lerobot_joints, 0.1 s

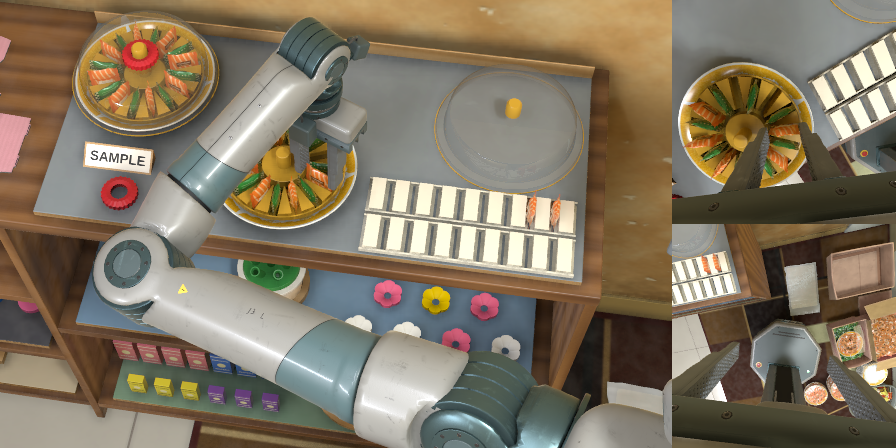R joints 114 5 -68 110 -59 103 -66, 356 64 1145, 0 0 -100, 0 -100 0, 128. L joints -23 79 38 111 85 -107 12, 393 614 899, 0 0 -100, -5 -100 0, 44. Torso joints 610. Base. Camera -352 167 2213, 44 25 -86, 47 -88 -1
{"right_j1.pos": 113.6, "right_j2.pos": 5.0, "right_j3.pos": -67.5, "right_j4.pos": 110.5, "right_j5.pos": -58.7, "right_j6.pos": 102.6, "right_j7.pos": -66.2, "right_grip.pos": 100, "left_j1.pos": -22.8, "left_j2.pos": 79.2, "left_j3.pos": 37.5, "left_j4.pos": 111.4, "left_j5.pos": 85.3, "left_j6.pos": -106.9, "left_j7.pos": 12.0, "left_grip.pos": 35, "t1.pos": 609.7, "forward.pos": 0.0, "left.pos": 0.0, "turn_left.pos": 0.0}

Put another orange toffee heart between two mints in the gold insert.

{"right_j1.pos": 113.6, "right_j2.pos": 5.0, "right_j3.pos": -67.5, "right_j4.pos": 110.4, "right_j5.pos": -58.7, "right_j6.pos": 102.6, "right_j7.pos": -66.3, "right_grip.pos": 100, "left_j1.pos": -22.8, "left_j2.pos": 79.2, "left_j3.pos": 37.5, "left_j4.pos": 111.2, "left_j5.pos": 85.3, "left_j6.pos": -106.9, "left_j7.pos": 11.9, "left_grip.pos": 42, "t1.pos": 609.7, "forward.pos": 0.0, "left.pos": 0.0, "turn_left.pos": 0.0}
